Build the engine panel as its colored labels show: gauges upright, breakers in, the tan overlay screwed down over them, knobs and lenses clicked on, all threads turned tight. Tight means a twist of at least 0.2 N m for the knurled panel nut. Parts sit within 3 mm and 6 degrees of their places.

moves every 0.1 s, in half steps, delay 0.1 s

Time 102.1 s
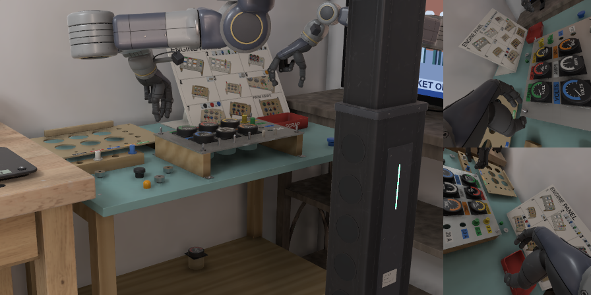C516 R551581718500600500403500526062t515508624i524585625m506585625r490540566l479539560e648540686 L457593657501600502469502405027t515474624i523433625m506432625r490460566l478461559e437530557

L428530449499512502500
L443540458498508501500
L464542475498506501500
L484536488499504502500
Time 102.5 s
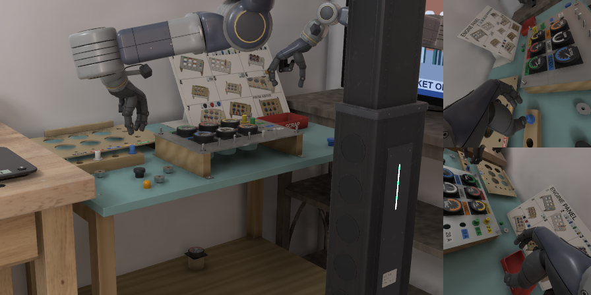C516 R550581718500600500403500526062t515508624i524585625m506585625r490540566l479539560e648539686 L442601647501600501462501408027t515474624i523433625m506432625r490460566l478461559e440538548

L496520495
hold
hold
hold
hold
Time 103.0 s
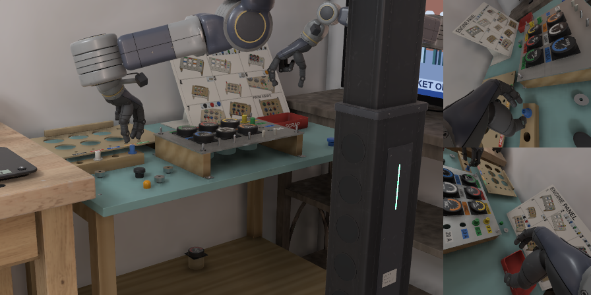C516 R550581718500600500403500526062t515508624i524585625m506585625r490540566l479539560e648539686 L441604646500600500461500408027t515474624i523433625m506432625r490460566l478461559e441541548

L502498501
hold
hold
hold
L502508499e498500507
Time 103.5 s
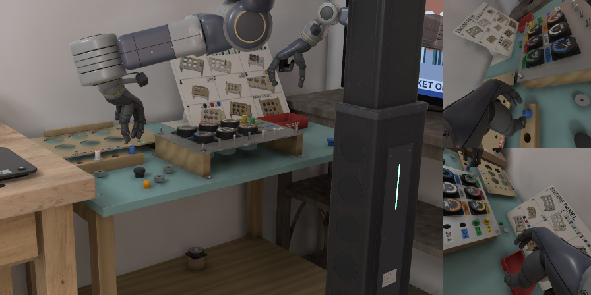C516 R550581718500600500403500526062t515508624i524585625m506585625r490540566l479539560e648539686 L441604646500600500461500408027t515474624i523433625m506432625r490460566l478461559e441541548

L502518499t500495499i500503499m500502499r500500499e498504509
L502524499t500500501i500501500m501500500r500500501
L501526498t500495499i500503499m500502499r500500499l501500499
L501522498t501490498i499505499m500505499r500500497l501500497
